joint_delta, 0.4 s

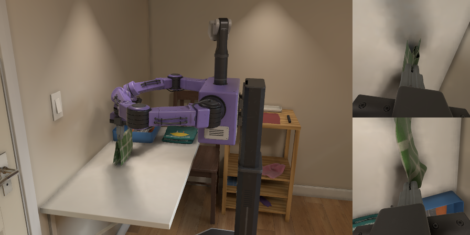R joints 91 24 91 90 -58 -109 10, 531 -49 940, 8 -1 -100, 100 1 8, 2. L joints 93 33 88 95 55 106 -61, 531 98 941, 8 -1 -100, 100 1 8, 2. Torso joints 717. Base. Camera -71 1509 1526, 21 -93 -31, -98 -22 0

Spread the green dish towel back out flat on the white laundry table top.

R510497503490509492497498 L512495501491500510491498 B500500500
